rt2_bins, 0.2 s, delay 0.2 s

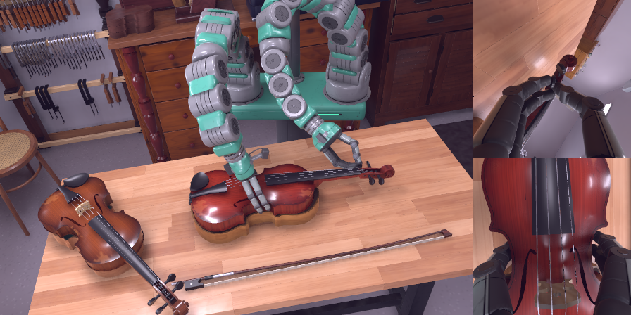R 705 -65 69, 0 35 -94, 96 26 10, 117, tips 0 -67 146, 12 68 147, -12 66 147. L 593 205 83, 51 73 -45, -15 59 79, 0, tips 0 9 145, 12 -8 146, -12 -2 144. Camera 1527 83 969, -72 -17 -67, -14 98 -11

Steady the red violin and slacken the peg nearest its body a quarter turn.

0 128 128 128 128 128 128 48 128 128 128 128 128 128 128 128 128 128 128 126 157 136 130 254 128 128 128 128 129 127 128 128 128
